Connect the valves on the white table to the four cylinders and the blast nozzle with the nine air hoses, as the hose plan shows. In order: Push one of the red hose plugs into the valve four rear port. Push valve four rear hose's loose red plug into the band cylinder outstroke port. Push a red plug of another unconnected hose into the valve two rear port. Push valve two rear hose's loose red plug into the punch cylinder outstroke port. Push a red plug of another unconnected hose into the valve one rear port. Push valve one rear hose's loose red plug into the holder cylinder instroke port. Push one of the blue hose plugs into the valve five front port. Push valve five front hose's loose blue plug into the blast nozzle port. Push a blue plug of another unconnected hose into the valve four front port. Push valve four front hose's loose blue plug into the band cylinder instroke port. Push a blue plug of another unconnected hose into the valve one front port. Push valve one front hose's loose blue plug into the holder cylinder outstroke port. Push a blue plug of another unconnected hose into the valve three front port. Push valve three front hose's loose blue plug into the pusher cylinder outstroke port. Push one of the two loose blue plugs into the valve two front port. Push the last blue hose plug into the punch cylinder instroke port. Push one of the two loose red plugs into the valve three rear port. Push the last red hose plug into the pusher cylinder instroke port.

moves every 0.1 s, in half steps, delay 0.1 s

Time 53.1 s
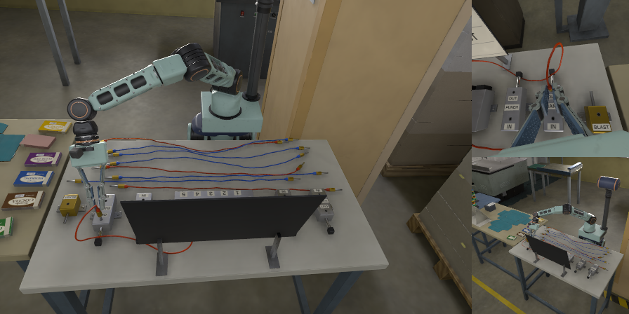C542 R412695399515582445405497470010e476613477

R500528500
R500534500
R500534500
R500544500
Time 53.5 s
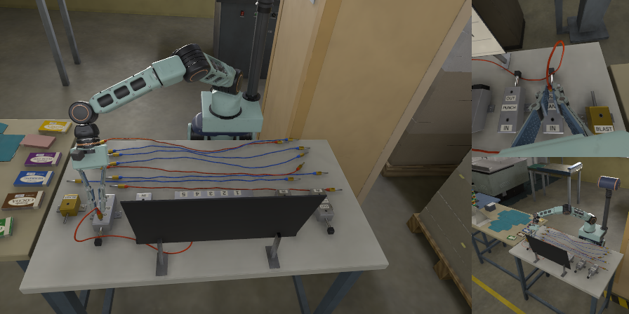C542 R412697399515581443405497470010e475614477

R500550500
R500548500
R500542500
R500542500
